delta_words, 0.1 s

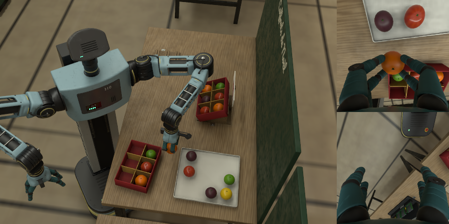R -471 1343 668, 0 100 0, 88 0 47, 112, tips 19 -66 131, 19 66 131, -19 66 131, -19 -66 131. L 28 1469 945, 1 100 0, -29 0 -96, 29, tips 19 23 130, 19 -23 130, -19 -21 130, -19 22 130. Base. Camera 1581, 1 79 62, 100 -1 0

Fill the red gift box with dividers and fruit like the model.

R right 0 tipaway 0i500500500m500500500 L left 67 away 12 tipleft 1 close 15t500495499i500510497m500508497r500491497 B500500500
